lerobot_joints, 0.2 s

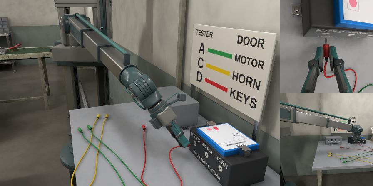R joints -30 80 217 219 32 -54 80, 854 581 61, 18 60 -78, 85 31 44, 11. Torso joints 704. Base. Camera 1536 464 487, -94 -4 -35, -4 100 0
{"j1.pos": -30.2, "j2.pos": 80.0, "j3.pos": 217.0, "j4.pos": 219.3, "j5.pos": 32.2, "j6.pos": -54.0, "j7.pos": 79.9, "grip.pos": 11, "t1.pos": 703.7, "forward.pos": 0.0, "left.pos": 0.0, "turn_left.pos": 0.0}

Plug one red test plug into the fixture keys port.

{"j1.pos": -30.7, "j2.pos": 80.0, "j3.pos": 217.3, "j4.pos": 219.6, "j5.pos": 32.0, "j6.pos": -53.7, "j7.pos": 80.4, "grip.pos": 0, "t1.pos": 703.7, "forward.pos": -0.2, "left.pos": -0.1, "turn_left.pos": 0.0}
